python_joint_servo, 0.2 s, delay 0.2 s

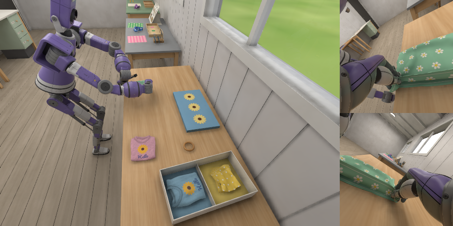R joints 73 18 -38 46 104 -70 -89, 588 -50 24, 5 46 -89, 10 88 46, 0, tips 20 46 125, 21 58 127, 6 41 122, -13 47 122. L joints 98 -9 -100 67 88 -108 -159, 395 -64 23, 3 -5 -100, 52 -85 6, 0, tips 19 -49 124, 25 -57 127, 5 -46 125, -12 -47 122. Torso joints 433. Base. Camera 559 -1203 841, 14 70 -70, 99 -16 4
right.servo_j([1.276, 0.317, -0.665, 0.795, 1.822, -1.229, -1.557])
right.gripper.move(0.000)
right.move_thumb(0.020, 0.046, 0.125)
right.move_index(0.021, 0.058, 0.127)
right.move_middle(0.006, 0.041, 0.122)
right.move_ring(-0.013, 0.047, 0.122)
left.servo_j([1.705, -0.153, -1.751, 1.172, 1.536, -1.888, -2.774])
left.gripper.move(0.000)
left.move_thumb(0.019, -0.049, 0.124)
left.move_index(0.025, -0.057, 0.127)
left.move_middle(0.005, -0.046, 0.125)
left.move_ring(-0.012, -0.047, 0.122)
torso.move(0.433)
base.move(0.000, 0.000, 0.000)

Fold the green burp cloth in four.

right.servo_j([1.285, 0.333, -0.640, 0.756, 1.827, -1.227, -1.569])
right.move_thumb(0.019, 0.080, 0.108)
right.move_index(0.020, 0.033, 0.116)
right.move_middle(0.006, 0.038, 0.120)
right.move_ring(-0.013, 0.048, 0.122)
left.servo_j([1.705, -0.212, -1.750, 1.068, 1.523, -1.887, -2.822])
left.move_thumb(0.019, -0.079, 0.108)
left.move_index(0.019, -0.034, 0.117)
left.move_middle(0.005, -0.037, 0.120)
left.move_ring(-0.012, -0.048, 0.122)
